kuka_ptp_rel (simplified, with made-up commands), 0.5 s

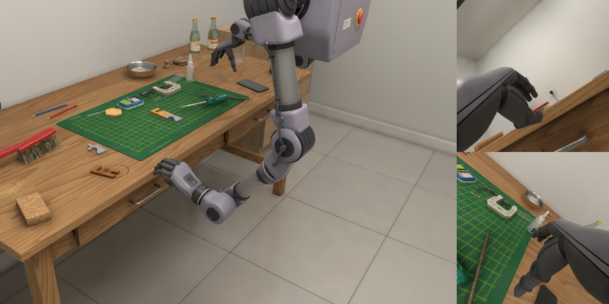R joints 21 21 79 22 -64 -4, 593 -424 879, 0 0 -100, 100 0 0, 96, tips 15 -12 123, 26 105 124, 5 106 125, -16 106 122, -40 102 103. L joints -23 1 62 1 67 1, 326 282 777, 93 0 -36, -36 0 -93, 30, tips 15 -24 124, 22 -69 125, 5 -69 125, -13 -69 122, -33 -70 109. Torso joints 514. Base. Camera -475 1181 1555, 46 -73 -50, -83 -56 5

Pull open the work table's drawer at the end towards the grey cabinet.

R: PTP_REL {A1 0.81, A2 1.53, A3 5.32, A4 0.70, A5 -5.78, A6 2.05}
L: PTP_REL {A1 -0.30, A2 0.04, A3 0.63, A4 0.03, A5 -0.33, A6 0.00}
SET_torso({t1 -38.1})
